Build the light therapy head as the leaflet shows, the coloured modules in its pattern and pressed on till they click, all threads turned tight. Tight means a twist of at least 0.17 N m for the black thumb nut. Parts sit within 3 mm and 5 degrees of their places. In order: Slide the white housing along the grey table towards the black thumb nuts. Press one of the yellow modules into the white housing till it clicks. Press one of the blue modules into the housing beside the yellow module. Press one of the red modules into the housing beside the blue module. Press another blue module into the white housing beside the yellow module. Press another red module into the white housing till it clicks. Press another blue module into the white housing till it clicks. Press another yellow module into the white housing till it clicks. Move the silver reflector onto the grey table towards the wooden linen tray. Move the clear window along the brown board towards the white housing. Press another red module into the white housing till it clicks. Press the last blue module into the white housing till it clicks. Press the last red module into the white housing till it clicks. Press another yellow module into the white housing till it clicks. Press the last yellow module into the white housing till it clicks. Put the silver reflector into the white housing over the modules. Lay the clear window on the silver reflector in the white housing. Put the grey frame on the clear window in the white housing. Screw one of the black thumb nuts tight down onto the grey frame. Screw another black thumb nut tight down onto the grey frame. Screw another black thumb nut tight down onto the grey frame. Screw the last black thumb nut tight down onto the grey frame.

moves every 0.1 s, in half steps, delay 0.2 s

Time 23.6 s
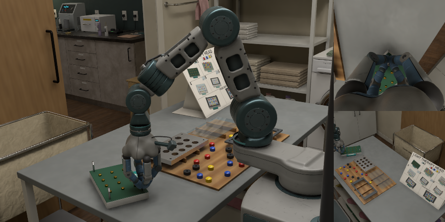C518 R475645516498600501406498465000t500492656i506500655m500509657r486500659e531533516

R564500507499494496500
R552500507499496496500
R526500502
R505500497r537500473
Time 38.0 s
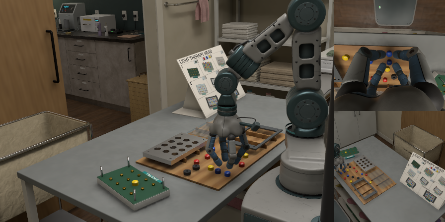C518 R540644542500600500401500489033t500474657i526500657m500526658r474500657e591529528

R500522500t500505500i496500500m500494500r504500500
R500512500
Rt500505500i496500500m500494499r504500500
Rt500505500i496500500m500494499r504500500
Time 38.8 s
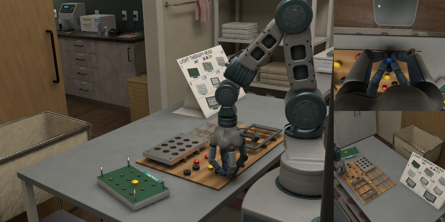C518 R540652542500600500401500489017t500482658i519500657m500518658r481500657e583530530

Rt500503499i499500500m500497499r501500499
Rt500509497i491500495m500488495r510500495
Rt500513494i485500491m500482491r517500491
Rm500482491
R500496500
R498472500500504500500t500511495
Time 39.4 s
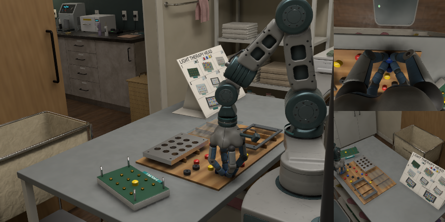C518 R540652542500600500401500489014t500484657i516500656m500517657r483500657e583530530

R490446498500506500500
R459432489500508500500i485500492m500482490r516500491
R423434478500510500500t500513493i483500491m500480489r518500490
R393448471500510498500t500515493i481500490m500478488r520500489
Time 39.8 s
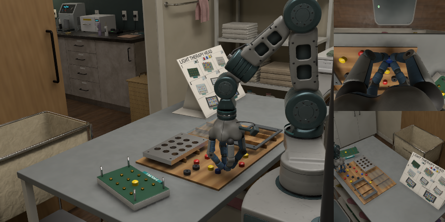C518 R538644542500600500400500492014t500484657i516500656m500517657r483500657e588529529

R382466467500508498500t500515492i480500489m500477487r521500489
R376482466500508500500r521500488
R374492466500508500500t500515492
R376496466500510500500
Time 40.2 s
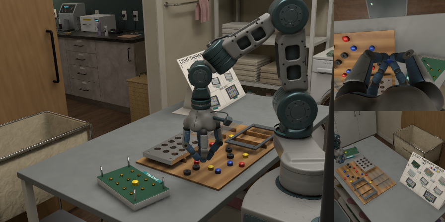C518 R516634536500600500400500499013t500484657i516500656m500516657r483500657e579530529

R376500466500510502500
R376500466500508502500e408546494
R376500466500508502500e410554493
R382502467500508502500e405552488
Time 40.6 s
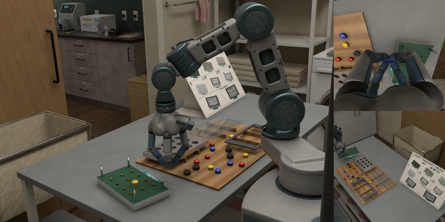C518 R490634529501600500400501506013t500484657i516500656m500516657r483500657e555533528

R380508467500508502500
R401526473500508502500
R432538480501508504500
R465544490501506504500
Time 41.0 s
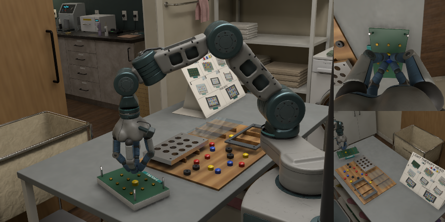C518 R465635522501600500401502512013t500484657i516500656m500516657r483500657e534544526

R489542496i481500489m500476486r520500489
R500526502
hold
hold
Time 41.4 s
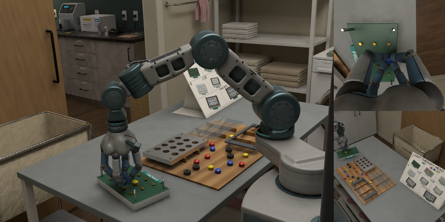C518 R458644520500600500401500515013t500484657i516500656m500516657r483500657e524549524

hold
R502504500
R502510500
R500514500
